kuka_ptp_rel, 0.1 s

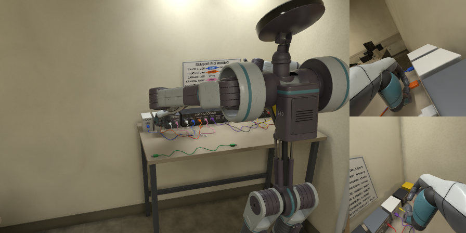R joints 82 51 -71 118 28 -107 135, 725 -270 326, 56 8 -82, 27 -96 9, 4, tips 24 41 133, 26 76 135, 9 54 93. L joints 83 32 -95 66 41 -96 134, 830 373 45, 15 17 -97, 1 -98 -17, 0, tips 24 -47 134, 28 -66 136, 9 -56 79. Torso joints 556. Base. Camera -957 671 817, 91 -21 -36, -23 -97 -2

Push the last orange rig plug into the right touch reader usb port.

R: PTP_REL {A1 0.01, A2 0.04, A3 0.02, A4 0.12, A5 0.01, A6 -0.07, A7 0.03}
R: GRIP(3.8)
L: PTP_REL {A1 -0.04, A2 0.29, A3 0.04, A4 0.61, A5 -0.05, A6 -0.22, A7 0.24}
